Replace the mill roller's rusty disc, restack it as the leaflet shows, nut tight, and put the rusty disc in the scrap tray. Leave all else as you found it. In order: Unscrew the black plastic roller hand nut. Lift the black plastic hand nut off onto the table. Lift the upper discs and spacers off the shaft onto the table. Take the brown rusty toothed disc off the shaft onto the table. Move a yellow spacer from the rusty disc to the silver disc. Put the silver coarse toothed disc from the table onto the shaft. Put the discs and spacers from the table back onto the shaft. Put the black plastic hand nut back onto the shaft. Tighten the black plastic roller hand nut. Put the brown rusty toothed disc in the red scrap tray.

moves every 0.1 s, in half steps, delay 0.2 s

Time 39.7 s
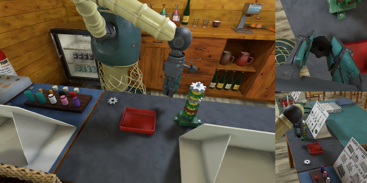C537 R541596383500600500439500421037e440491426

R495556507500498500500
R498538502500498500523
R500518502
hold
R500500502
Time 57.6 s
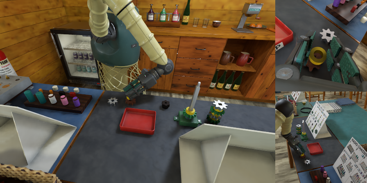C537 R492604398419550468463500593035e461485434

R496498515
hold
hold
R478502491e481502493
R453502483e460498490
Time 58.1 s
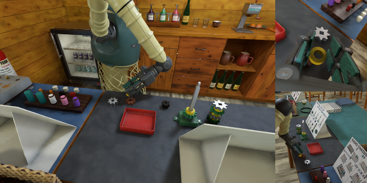C537 R492604402419550468463500593035e461484435

R429502474e442496490
R417502470e434494492
R425504475e442498492
R445508482e460502492
R470514490500502502500e482508490
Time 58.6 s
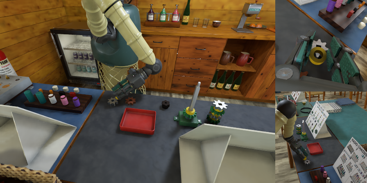C537 R474605395419550468463500593035e447483432

R489518496
R496514499
hold
hold
R500500500500500500539
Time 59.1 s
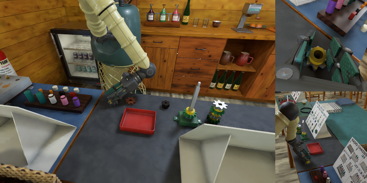C537 R469608394419549469464500593035e445485431

R502500500
hold
hold
hold
hold
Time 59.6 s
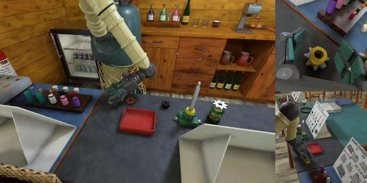C537 R469608394419549469464500593074e445485431

R498504500
R496514499500500498500
R495518497500500498497
R495518497
R496512499
hold
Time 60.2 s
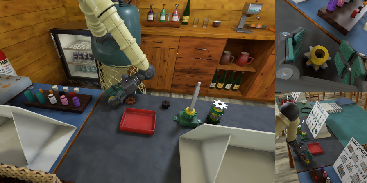C537 R468612393419550469464500593074e446486429

hold
R500500500500500500460
R500500500500500500460
R500500500500500500460
R500500502500500500490
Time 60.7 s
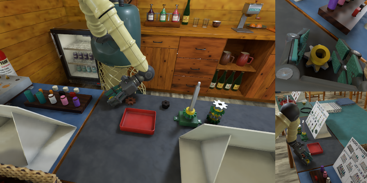C537 R468612393419550469464500593057e446487429

R500500502500500500490
R500500500500500500490
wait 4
R502478500500498500500e485490506
R508456499e480476515
R525438492500492500500e489466524
R546432485500486500500e504464528
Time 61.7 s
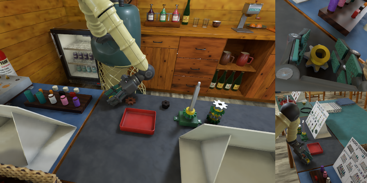C537 R468608392419550468463500593056e443484431

R565436478500480500500e516470528
R575440473498474500500e524474527
R581442472498472500500e526476524
R581442472500472500500e522478523
R583442471500472500500e522480523
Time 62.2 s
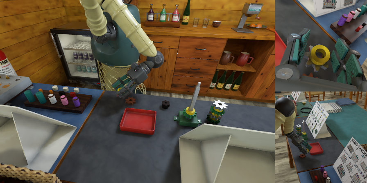C537 R486591386427550453446500584056e447476438

R583442471498472500500e520482523
R583444471498472500500e517484522
R583444471500472500500e515484518
R581442472500472500500e513484516
R583442471500470500500e513486516
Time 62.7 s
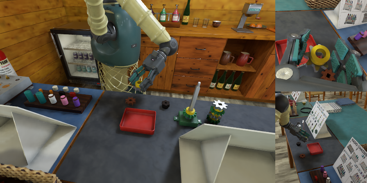C537 R508575378441550436426500568056e453472443

R583442471500470498500e510490515
R583444471500472498500e510492513
R583444471498472500500e511494508
R585448471498472500500e515498506
R590460468500474498500e523506503
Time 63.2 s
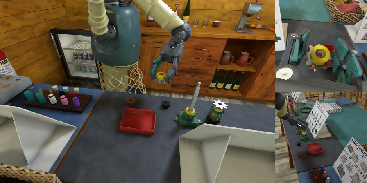C537 R531560370459550423411499546056e457469447

R592472468500476498500e534514497
R592490468498480500500e543522492
R587502471498484500500e549526489
R567508478500488498500
R542506486500492498500
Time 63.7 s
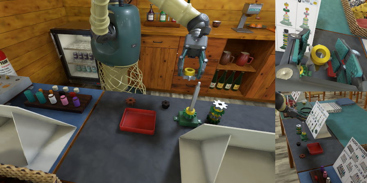C537 R556554361475550417404499529056e467474446

R519502493
hold
R500500500500498500500
hold
hold
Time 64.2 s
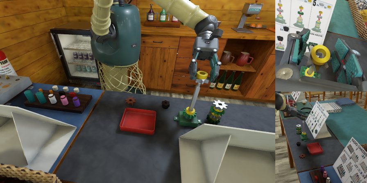C537 R561555359479550416403500525056e471476445

R500504502
R500510502
R500514502
R498516500
R498520500e503510493
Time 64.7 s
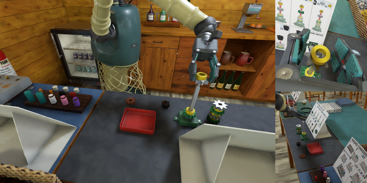C537 R561557359479550416403500524056e472476445

R500524502e505512491
R500526502e507512493
R500524502e507510493
R500514502
hold
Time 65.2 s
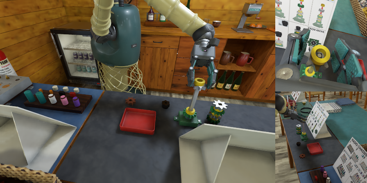C537 R561564359479550416403500525056e473479443

hold
hold
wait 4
R502518502
R500540502
R502560500e518524487
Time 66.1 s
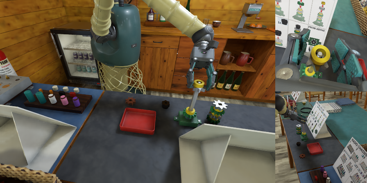C537 R561566359479550416403500525056e474480442

R502566502e520530483
R500568502e520530483
R500568500e522530485
R500562502e520530487
R500552502e519528489
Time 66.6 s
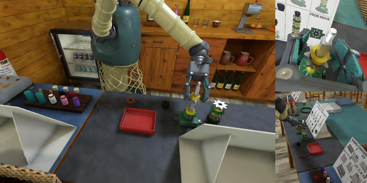C537 R561584359479550416403500525056e479487438

R500538502e513520490
R500524500500500500519
R500510500
hold
hold
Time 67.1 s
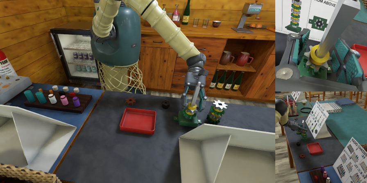C537 R561593359479549416403500524070e482492436

hold
R500500502
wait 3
R506496527
R515494556500500500504e513486518
R522494580498498500500e518482526
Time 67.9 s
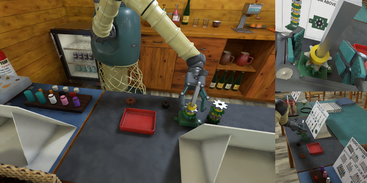C537 R561593360479550416403500525076e483491437

R529498587498494500506e525482529
R545514574494480501500e530490526
R558534550488464500504e533504517
R570554534484450500500e538518509
R579560525482444499500e536528501
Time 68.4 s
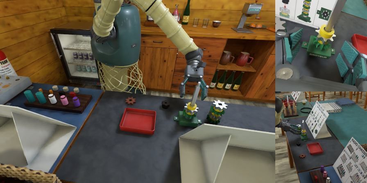C537 R571595380488546412401500513085e490488444

R567548518486452498500e528528496
R544534514490464500500e513522492
R521516507494480499500e503510493
hold
hold
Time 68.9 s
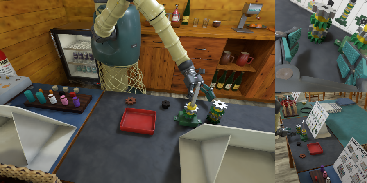C537 R587607385525534409404500474087e496494443

hold
hold
hold
R505504481
R512508460500500500494
R517512439e501528482
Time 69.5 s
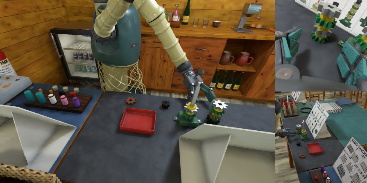C537 R587607385526534410404500472087e496495443

R520514428500498500491e500534476
R520512430e503534477
R518508443e504528483
R512506458e502522488
R509502468e501516492
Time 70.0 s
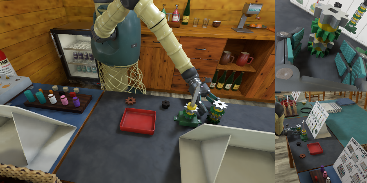C537 R592611368526534410404500472078e498503438

R506502483
hold
R500498500500500500500
hold
R500500500500500500460
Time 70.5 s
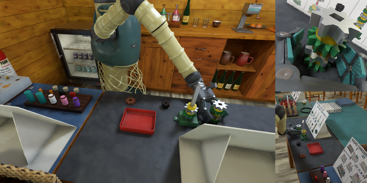C537 R594611362527534410404500472078e498506437

R500500502500500500460
R500498502500500500460
R500498500500500500460
R500496500500500500490
R500482500500500500490
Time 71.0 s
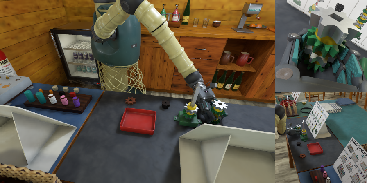C537 R594611362526534410404500472057e498505437

R498462500500500500490
R496432501e475458510
R490410503500498500500e463446512
R484400502e456436517
R480394501498496500500e450434520
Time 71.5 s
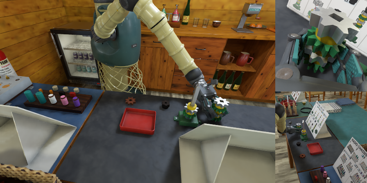C537 R593602362527534410404500472056e493497439

R480392499500496500500e447434522
R478392499500496500500e447436524
R478394499500496500500e445440524
R476398500500496500500e447446524
R472408500498496500500e447452522
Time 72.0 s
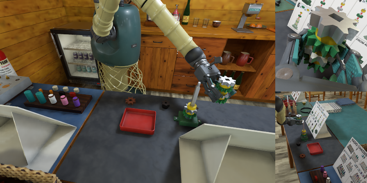C537 R587574362530534411405500468056e478480445

R464420499
R451444497500498500500
R441466497500498500500
R431486496e432486492
R429498497e433492488
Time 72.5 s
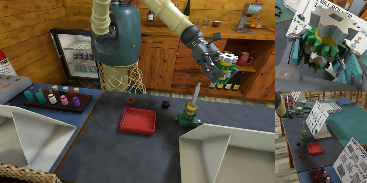C537 R577555361532534412406499465056e463469449

R445504496e450496491
R465502499500500500500e469498497
R486498502e486498500
R494496503500500500500e496498501
Re500498502
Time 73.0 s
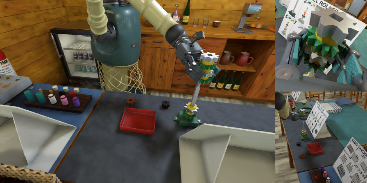C537 R563555360533534412406499465056e451468447

R498496500
hold
R501500504
R501506504
R501510504
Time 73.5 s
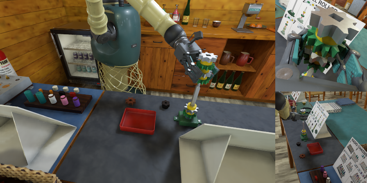C537 R562555360533534412406500465056e451468447

R500512502
R498516502
R498522502
R500526502
R500524502
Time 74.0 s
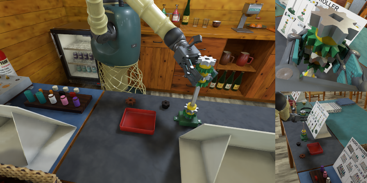C537 R562560360533534412406499465056e452470445

R500512502
hold
hold
R500512502
R500532502e507520481
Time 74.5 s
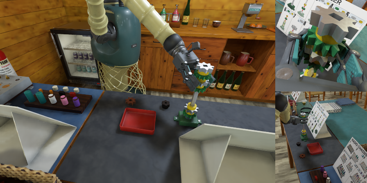C537 R562564360533534412406500465057e454472444

R500544502e511526476
R498544502e513526478
R500544502e513526480
R500544502e515526482
R500542502e513524482
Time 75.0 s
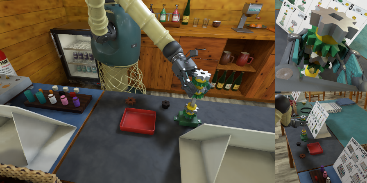C537 R562575360533534412406499465057e456478438

R500536502e512522484
R500528502e510518488
R500522502500500500519e507514491
R500510502
hold
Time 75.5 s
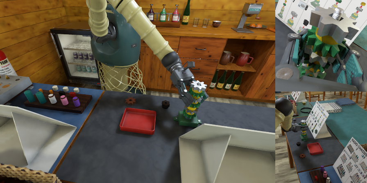C537 R562586360533534412406500465057e459483434

hold
hold
hold
hold
R490498526
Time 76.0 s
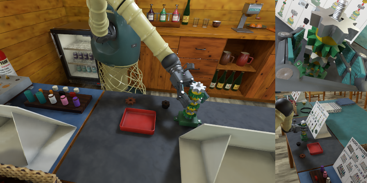C537 R562586360533534412406500465076e460484434

R479496552500500500503
R470492573502502500500e483472519
R466492582506504501500e477468524
R467502566521508505500e473468524
R468512545537512507497
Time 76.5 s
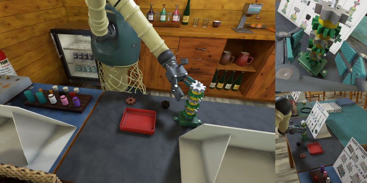C537 R556585374532536412406500466079e456478438

R471520525550516507500e472474516
R474524514556520508500e461496496
R477524509558520508500e449520471
R477524508558518508496e450532463
R477522508560518507500e455542458
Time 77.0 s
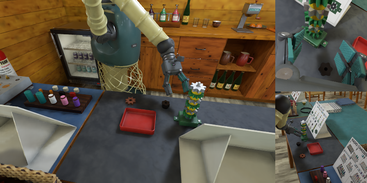C537 R549591382517572433402506482076e446476438

R477522509562520507500e458556452
R475524510564520509497e464568447
R475524510564520509496e470574446
R479520507553518506500
R485512506539512504500
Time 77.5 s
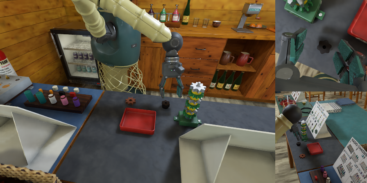C537 R542598384503598481400503504068e435491426

R491506505525508502500
hold
hold
hold
R500518500500500500495
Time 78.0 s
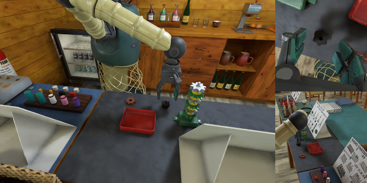C537 R539600385500600500401500510068e434497421

R502538500500498500490
R502550500
R500550502
R500540502
R500530500e505516491
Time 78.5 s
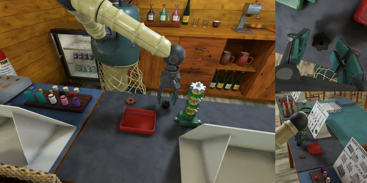C537 R540609385500600500400500510058e436500420

R500516500
hold
R500498502
hold
R500500500500500500460
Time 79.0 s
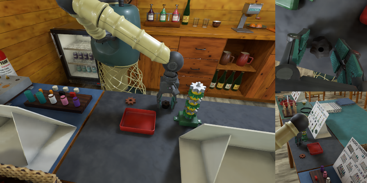C537 R540613385500600500400500510058e437503418

R500500500500500500460
R500498500500500500460
R500498502500500500463
R500496502
R500474500
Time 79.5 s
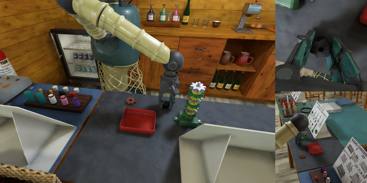C537 R540613385500600500400500510037e437503418

R502448498500496500500
R507420495500484500500
R513404490500472502500e487482510
R516396485500464502500e491486507
R516398483500460500500
